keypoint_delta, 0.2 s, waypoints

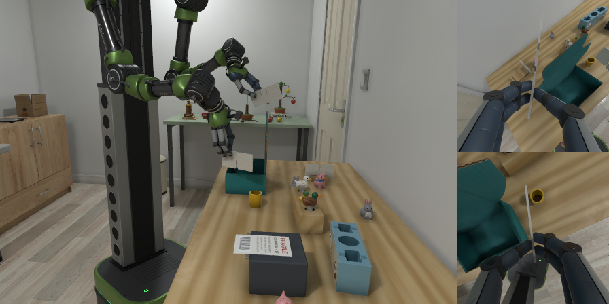R 1 257 1035, 22 97 -2, -47 9 -88, 0, tips 0 -8 145, 12 7 146, -12 7 146. L 107 89 1323, 61 70 -37, -72 29 -63, 0, tips 0 7 145, 12 -7 146, -12 -8 146. Base. Camera 423, 0 24 97, 100 -1 0

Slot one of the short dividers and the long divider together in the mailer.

R503523527487503472491497470t500511495i500490496m500490496 L474526483459510476466509464t500483491i500514493m500514493 B500500500
